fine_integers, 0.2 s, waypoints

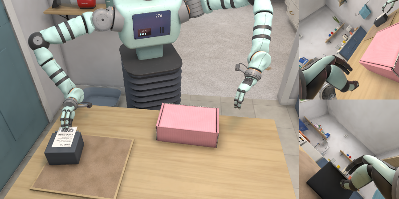R 445 -455 88, 81 -18 -56, 55 -12 83, 26, tips 13 20 104, 18 58 105, 4 59 105. L 563 247 151, 21 -22 -95, -66 68 -31, 30, tips 13 -18 104, 18 -61 105, 3 -61 105. Base. Camera 1314 -254 843, -78 14 -61, 21 98 -5
44497,-45509,8809,17731,14248,7559,2568,1270,2012,10416,1773,5809,10491,360,5870,10482,56321,24728,15131,-11243,27731,-4363,2991,1284,-1834,10414,1774,-6079,10496,341,-6090,10504,0,0,0

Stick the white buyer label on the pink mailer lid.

44786,-45622,8937,17752,14252,7531,1820,1269,2389,10416,1773,5417,10490,360,5500,10483,56340,24729,15101,-11242,27736,-4366,2998,1306,-1847,10425,1771,-6100,10499,342,-6111,10510,-1,-5,3
